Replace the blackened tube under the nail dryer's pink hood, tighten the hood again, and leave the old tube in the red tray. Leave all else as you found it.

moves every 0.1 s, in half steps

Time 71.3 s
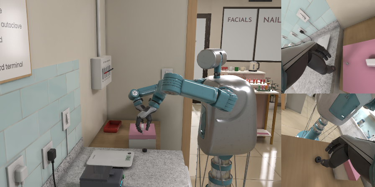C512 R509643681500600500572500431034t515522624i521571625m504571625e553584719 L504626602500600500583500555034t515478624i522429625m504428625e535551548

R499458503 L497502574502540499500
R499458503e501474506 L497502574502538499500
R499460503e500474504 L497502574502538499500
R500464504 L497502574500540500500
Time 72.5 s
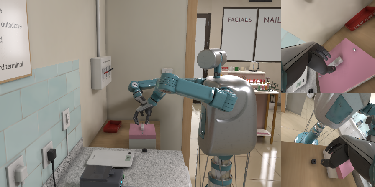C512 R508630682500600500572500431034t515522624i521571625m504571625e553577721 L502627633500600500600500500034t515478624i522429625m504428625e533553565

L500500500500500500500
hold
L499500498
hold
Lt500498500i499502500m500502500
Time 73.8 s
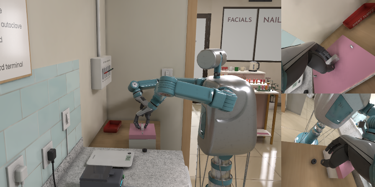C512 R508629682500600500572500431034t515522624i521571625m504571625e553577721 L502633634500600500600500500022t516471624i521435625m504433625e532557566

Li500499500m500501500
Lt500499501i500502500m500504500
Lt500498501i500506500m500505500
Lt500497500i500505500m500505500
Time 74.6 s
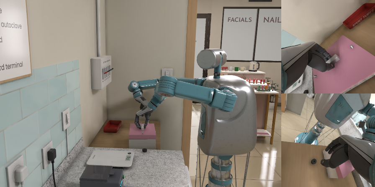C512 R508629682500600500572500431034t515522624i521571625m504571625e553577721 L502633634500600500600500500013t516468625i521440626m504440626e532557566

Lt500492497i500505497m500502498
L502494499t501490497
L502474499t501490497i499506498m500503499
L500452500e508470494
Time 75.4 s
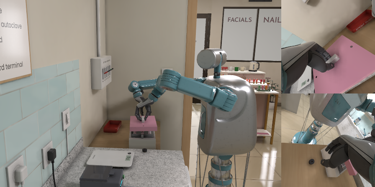C512 R508629678500600500565500424034t515522624i521571625m504571625e553576721 L503618628500600500600500499012t516467624i521441625m504440625e534549560

R493492417500540500500 L513476395500502500500e522480395
R492492411500542500500 L514494388e527494386
R489490410500540500500 L514500386499504498500e536500387
R491492409500540500500 L514500386e545506387
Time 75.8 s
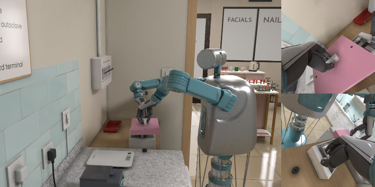C512 R506627659500600500541500409034t515522624i521571625m504571625e552576719 L506616605500600500600500497012t516467624i521441625m504440625e540546537

R491492409498540501500 L515500385e554512387
R493490408498540501500 L515500385500502500500e565518388
R492490411498540501500 L515500385
R492492420500540500500 L515498385497504499500
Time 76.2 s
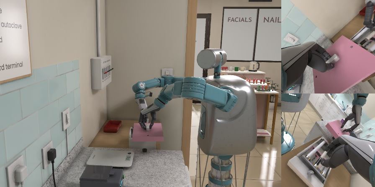C512 R505626643500600500517500401034t515522624i521571625m504571625e549573714 L509616584500600501600500495012t516467624i521441625m504440625e553550514

R495496445500540500500e498478492 L515500385
R498496472498544501500e504474509 L514500386
R500498491498554501500e514464525 L514500388500502500500
R500500500500564500500e516444521 L514502392
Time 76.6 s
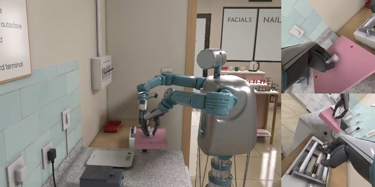C512 R504625635500600500478500402034t515522624i521571625m504571625e550568714 L512616558500600500600500493012t516467624i521441625m504440625e574562495

R500500500500568500500 L515508403500502500500
R500500500500570500500 L513512413497502499500
R500500500497568499500e511420477 L509524428497502499500t500492498
R501500502499566498500e506444475 L505544445
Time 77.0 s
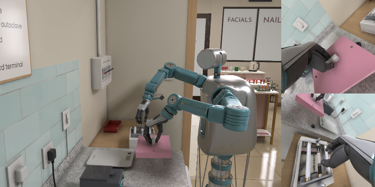C512 R504625635500600500435500424034t515522624i521571625m504571625e552553713 L515620541500600500600500492012t515467624i521441625m504440625e591574489

R503500501499566498500e498488486 L505560458
R500500500500576500500e490518492 L505570472
R497498499498588501500 L501578488
R497498499499588503500 L501572497
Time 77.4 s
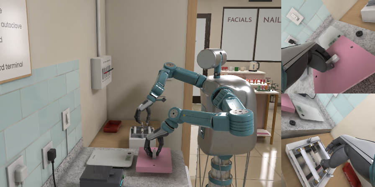C512 R504625635500600500408500462034t515522624i521571625m504571625e551552710 L515633536501600499600499492012t515468624i521441625m504440625e596579488

R499498498500578500500 L500552500
R499500498500554500500 L500526500
R500500500500526500500
hold
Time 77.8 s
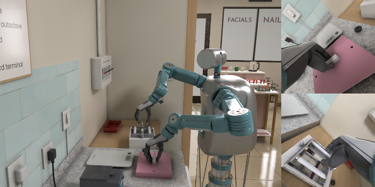C512 R504625635500600500400500501034t515522624i521571625m504571625e548552702 L515640536500600499600500492012t515468624i521441625m504440625e595578488

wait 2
Rt500503500i500497500m500497500 L500502500t500494498i500504499
Ri500498500m500499500 Lt500498500i500501500m500501500
Rt500506499i500496499m500498499 Lt500501500i500499500m500499500
Rt500499500i500499500m500500501 Lt500501500i500499500m500498500
Rt500503500i500498500m500499500 Lt500502500i500498500m500497500
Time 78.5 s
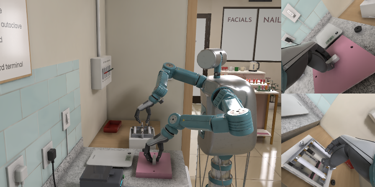C512 R504625635500600500400500501027t515527624i521568625m504569625e548552702 L515641536500600499600500492015t515469624i521440625m504439625e595578488

Rt500500501i500500501m500498501 Lt500502500i500497500m500497500
Rt500502500i500499500m500499500 Lt500503500i500496500m500497500
Rt500506499i500496499m500497499 Lt500502500i500496500m500497500
Rt500499500i500499500m500499500
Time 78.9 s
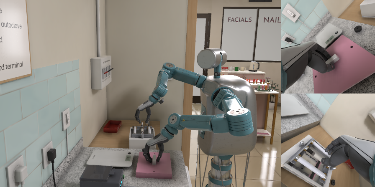C512 R504625635500600500400500501023t515528624i521566625m504567625e548552702 L515641536500600499600500492021t515472624i521436625m504436625e595578488

Ri500501500
L500494500
Rm500501500 L500478500
L499460503502502499500
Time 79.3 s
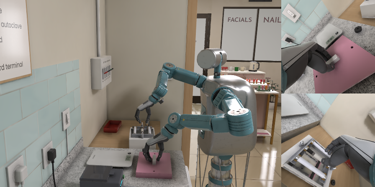C512 R504625635500600500400500501025t515526624i521567625m504567626e548552702 L515640536501600499600499492023t515472624i521435625m504435625e595578488

L500448513504502500500
L499446531508504498500
L498466563514506498500
L496488588521508497500
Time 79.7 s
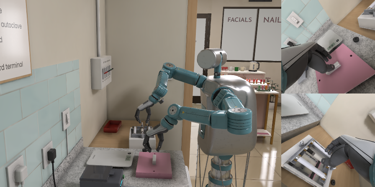C512 R504625635500600500400500501026t515526624i521567625m504568625e548552702 L515629543501600505599499489023t515472624i521435625m504435625e593576488

L496500601525510497500
L497502603527510496500
L497502605527510496500
L497502603525510497500
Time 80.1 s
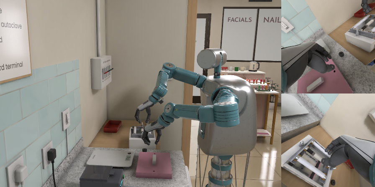C512 R504625635500600500400500501026t515526624i521567625m504568625e548552702 L515629562504598521598499483023t515472624i521435625m504435625e580570492

L497500603524510495500
R497504499 L497500603526510495500
R497524497 L495502604526510495500
R495546494 L495502604526510495500
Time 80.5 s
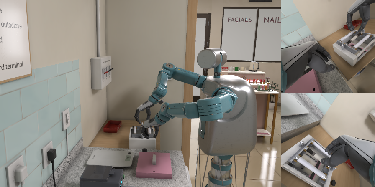C512 R503627635500600500400500501026t515526624i521567625m504568625e548553701 L514629587511591539597500475023t515472624i521435625m504435625e566568499

R493556494 L495502604525510493500
R494556496 L496506597523508494500
R498546496 L498524576520506495500
R499534498e495514489 L498540549514504498500
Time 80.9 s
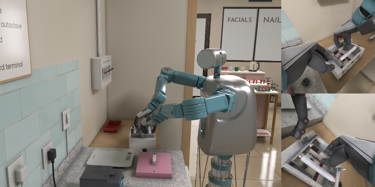C512 R502638634500600500400500501026t515526624i521567625m504568625e546561699 L514631607518584552595499469023t515472624i521435625m504435625e553571508

R500518500e497508495 L499544522
R500506500e499502498 L500538504
L498532496500500500500m501499500
L498528490m500496501
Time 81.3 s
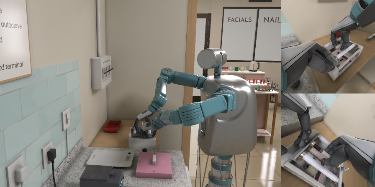C512 R503640634500600500400500501026t515526624i521567625m504566625e545561698 L514639610518582555595500468021t515472624i521435625m504438624e551578510

L497516493m500495502
Lm500494502
L500512496m500494503
Lm499493503
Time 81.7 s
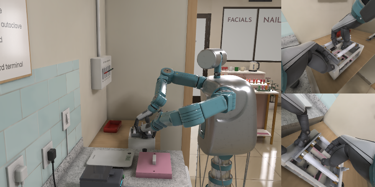C512 R503640634500600500400500501026t515526624i521567625m504567625e545561698 L514640609518581555595501467022t515472624i521435625m505436624e552578510

hold
Rt500503500i500498500m500497500 L500512496m499493503
Rt500505500i500496500m500495500 Lm498493504
Rm500495500
Rt500504500i500496500m500498500
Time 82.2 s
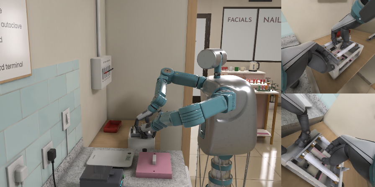C512 R503640634500600500400500501019t515530624i521565625m504564626e545561698 L514639609518581555594501467022t515472624i521435625m504435624e552578510

Rt500504500i500501500m500500499 Lm498493504
Rt500504500
Rt500504500
Rt500504500
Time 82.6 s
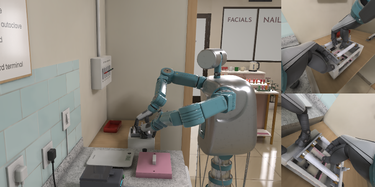C512 R503640634500600500400500501017t515534624i521566625m504565625e545561698 L514639609518581555594502467023t515472624i521435625m504435625e552578510

Rt500504500m500499500 Lm498493503
Rt500504500m500499500
Rt500504500
Rt500503499i500497499m500498499
Rt501511496i500491498m500495498 Lm499494503
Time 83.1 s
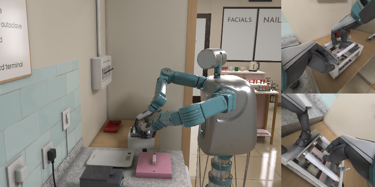C512 R503640634500600500400500501012t515539624i521566625m504566625e545561698 L513639610518581555594502467023t515472624i521435625m504433625e552578510

Rt502519492i499485496m501492497
Rt502520491i499484495m501491497
R499496498t502520491m500490497
R499494498 Lm498495503
R499488498
R501484497 Lm498496502
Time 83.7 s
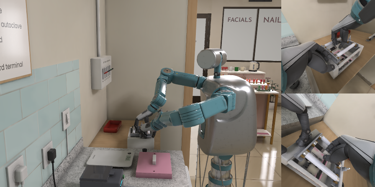C512 R502640634500600500400500501010t515540624i521565625m503565626e545561698 L513639610518581555594502467024t515472624i521435625m504433626e552578510

R501478497
R499480498 L501514493
R497472499 L501502493m498498502
R497462499 L500484491m498499501
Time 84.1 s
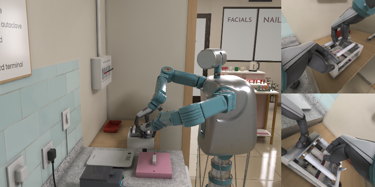C512 R503635634500600500400500500009t515540624i521564625m503564625e546559699 L513639609518582555594501467025t515472624i521435625m504430627e552578510

R498458501 L500462480m499501501
R500462500 L501446473m501503499e520450482
R500476500 L501462478m502504498e517464485
hold
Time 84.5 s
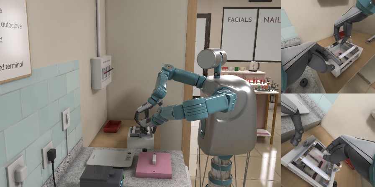C512 R503627634500600500400500501009t515540624i521564625m503564625e547555700 L514631605518582555595500468024t515472624i521435625m504433627e555570507

L499500498
hold
hold
R494490511500502500500 L503494477495498503500t500504500i500495500m500496500
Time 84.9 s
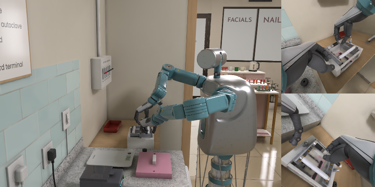C512 R502627634500600500400500501009t515540624i521564625m503564625e547555700 L514631605519582554595500468023t515472624i521435625m504434626e555570507

R481480526499502503500 L502490451486496504500
R462482552499502507500e515490537 L503490421480492505500
R448492573500504509500e517496547 L506494403475490507500
R440500585501504511500e516506550 L507498391473488508500e542496472
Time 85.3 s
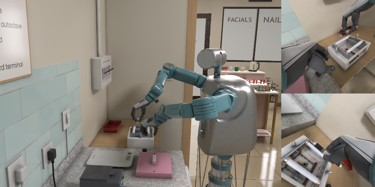C512 R495624643496600500400496503009t515540624i521564625m503564625e550553707 L514629590513589544596500473031t515476624i521430625m504430626e565568499

R441502587501504511500 L506500389472488506500e578506460
R441502587501504511500 L505498387472488506500
R440498585501506511500 L505498387469488505500
R440502585502506510500 L504500390469490505500
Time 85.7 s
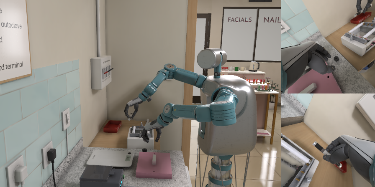C512 R483625661489599500401489506009t515540624i521564625m503564625e553556717 L515629566505596526598500481032t515476624i521430625m504430626e581571491

R439502588502504510500 L503500391469490505500
R439502588501504511500e513512527 L504500390470488503500
R440498585501504513500 L504502395472488502500
R439498583501504513500 L503516420478492501500
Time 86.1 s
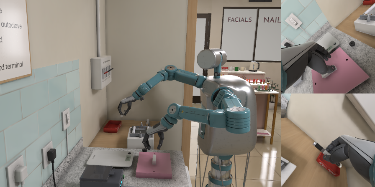C512 R470625679481598502402481508009t515540624i521564625m503564625e556559722 L516629543501600507599500489032t515476624i521430625m504430626e594577488

R440500585501504511500 L502528451486494502500
R438504586501506511500 L501522478
R440508585501506511500e495522498 L499510494
R444526579502504510500
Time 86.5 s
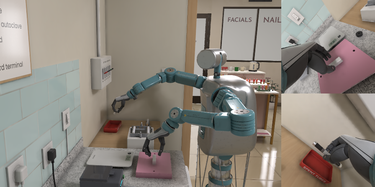C512 R457625697475597503404474512009t515540624i521564625m503564625e556564724 L516633536500600500600500492032t515476624i521430625m504430626e597578488

R450546569502504510500
R464574552502502508500
R477586531
R491582513
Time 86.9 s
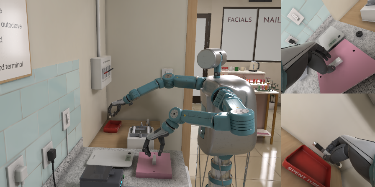C512 R449638708470595504406470513009t515540624i521564625m503564625e553575720 L516633536500600500600500492032t515476624i521430625m504430626e597578488

R496562502501502502500
R500534500
hold
hold
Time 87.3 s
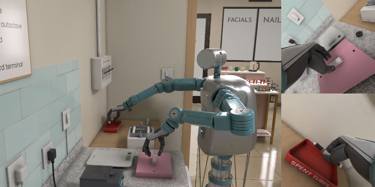C512 R449647709469595505406469513009t515540624i521564625m503564625e552581718 L516633536500600500600500492032t515476624i521430625m504430626e597578488

hold
hold
Re504514505
Re509528509
Re511536510
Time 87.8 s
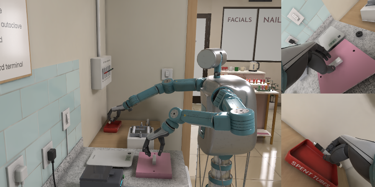C512 R449647708469595505406469513009t515540624i521564625m503564625e553584719 L516633536500600500600500492032t515476624i521430625m504430626e597578488

Re510538508
Re511538506
Re510538502
Rt501519492m501491496e510538498
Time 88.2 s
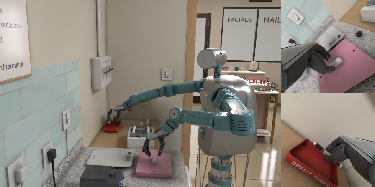C512 R449647708469595505406469513009t515540624i521564625m503564625e555592720 L516633536500600500600500492032t515476624i521430625m504430626e597578488

Re509538496
Re507538492
Re508538490
Re507536486
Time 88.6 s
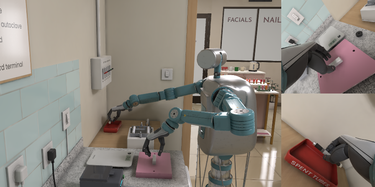C512 R449647709469595505406469513009t515540624i521564625m504564625e557599719 L516633536500600500600500492032t515476624i521430625m504430626e597578488

Re505536482
Re506536480
Re504534476
Re504532474
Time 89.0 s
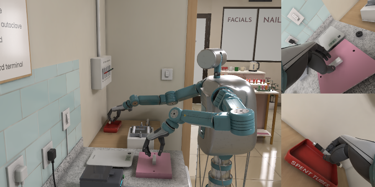C512 R449647708469595505406469513009t515540624i521564625m504564625e558607715 L516633536500600500600500492032t515476624i521430625m504430626e597578488

Re502532471
Re500530467
Re499526465
Re499522463
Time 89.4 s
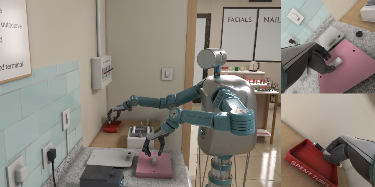C512 R449647708469595505406469513009t515540624i521564625m504564625e558613708 L516633536500600500600500492032t515476624i521430625m504430626e597578488

Re498520461
Re496518458
R500500500e495514456
Re496510462
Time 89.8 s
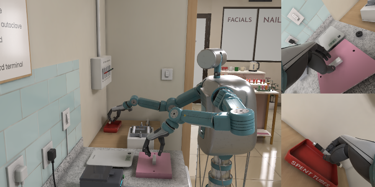C512 R449647708469595504406469513009t515540624i521564625m504564625e558616700 L516633536500600500600500492032t515476624i521430625m504430626e597578488

hold
hold
hold
R500518500 L500514500t501499500i500502500m500501500
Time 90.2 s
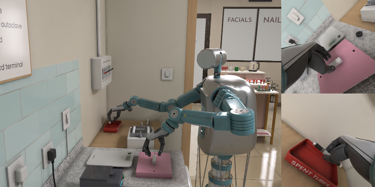C512 R449647708469595505406469513009t515540624i521564625m504564625e558617698 L516633536500600500600500492032t515476624i521430625m504430626e597578488

R500536500 L500528500497500499500t501493499i500504499m500503499
R500548500 L502534499t500497500i500502500m500503500
R500546500 L500530500t500496499i500502499m500502499
R502538499 L502520499t501489498i500507499m500504499
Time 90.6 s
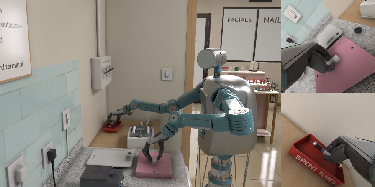C512 R449655709469595505406469513009t515540624i521564625m504564625e558618697 L516639536500600499600499492025t515472624i521432625m504433625e595577488

R502528499 Lt500501500i501500500m500501500
R501514502 Lt500494498i500504499m500503499
Lt499505501i500498501m500499501
R500504500499500498500
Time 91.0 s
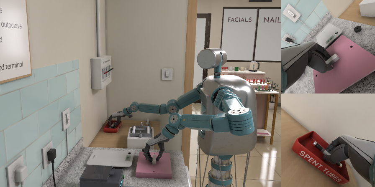C512 R449658708469595505406469513009t515540624i521564625m504564625e558618697 L516640536500600499600500492017t515467623i521436624m504435624e595577488

Lm500499501
hold
Rt501510497i500493498m500495498
Rt501500500i500499500m500499500
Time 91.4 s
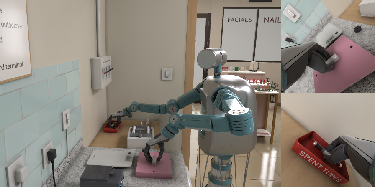C512 R449658708470595505406469513009t515540624i521564625m504564625e558617697 L516640536500600499600500492022t515472624i521434625m504434625e595577488

Rt500499500i500501500m500501500
R501504502t500498500i500501500m500501500
Rt500498500i500501500m500502500
Rt500496500i500502499m500502499
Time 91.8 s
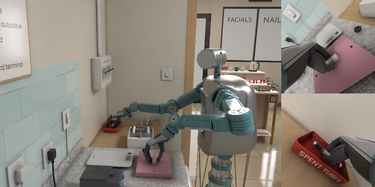C512 R449658709470595505406469513013t516539624i521567625m504566626e558617697 L516640536500600499600500492023t515472624i521434625m504434625e595577488

Rt499494500i500503499m500503499
Ri500503500
Rt499493501i500501500m500501500
Ri500499500m500499500
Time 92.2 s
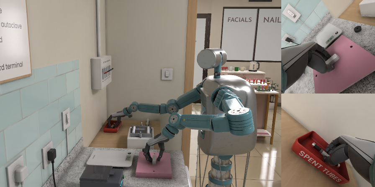C512 R449658709470595504406469513018t515537623i521570625m504569625e558617697 L516640536500600499600500492023t515472624i521434625m504434625e595577488

R500492500t499493502i500497500m500497500
R500474500i500496500
R503450501t500496501i500496500
R505430502t501497500i500498500
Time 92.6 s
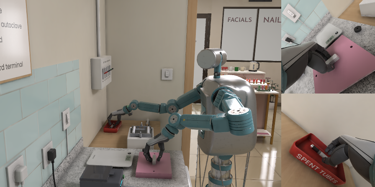C512 R449653709470595504406469513021t514530624i521566625m504566625e558618697 L516640536500600499600500492023t515472624i521434625m504434625e595578488

R527434510498500496500e515510528
R558454522498498492500t500498500i500501501e538528553
R588478532499496487500e556540564
R599492534498496486500t500499500e564540558
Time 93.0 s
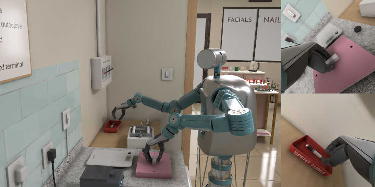C512 R460643713474597504404474513023t515528624i521566626m504566625e565623706 L516640536500600499600500492023t515472624i521434625m504434625e595578488

R602498535498498486500
R600500535498498486500
R600502535498496486500
R601502537497496484500
